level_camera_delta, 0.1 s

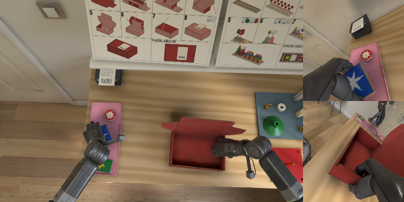R 305 1137 147, 9 100 -1, -98 9 16, 5, tips 14 36 123, 20 55 124, 4 56 124, -13 57 122, -28 57 109. L -233 1105 224, 0 100 0, 42 0 -91, 87, tips 16 8 124, 21 -94 125, 4 -95 125, -12 -95 121, -28 -89 109. Base. Camera 1163, -1 94 33, 100 1 0

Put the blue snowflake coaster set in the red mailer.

R500506498499500500495t502519493i500493498m500497499r501496498l500500500 L500492501500500500485t500485503i500511501m500503500r500502500l500500500 B500500500
